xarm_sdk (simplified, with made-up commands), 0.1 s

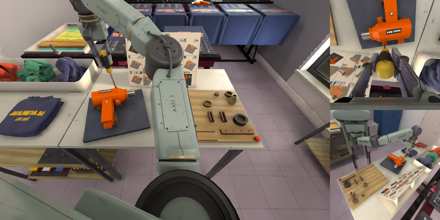R 644 461 237, -1 0 -100, -44 90 0, 30. Base. Head 20 50. Camera 228 26 536, 60 22 -77, 34 -94 0
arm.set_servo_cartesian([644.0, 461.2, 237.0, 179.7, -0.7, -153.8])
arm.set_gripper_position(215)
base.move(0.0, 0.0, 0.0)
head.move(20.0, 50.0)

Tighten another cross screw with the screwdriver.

arm.set_servo_cartesian([644.2, 463.4, 233.0, 179.7, -1.2, -167.3])
arm.set_gripper_position(152)
base.move(-0.1, -0.1, 0.0)
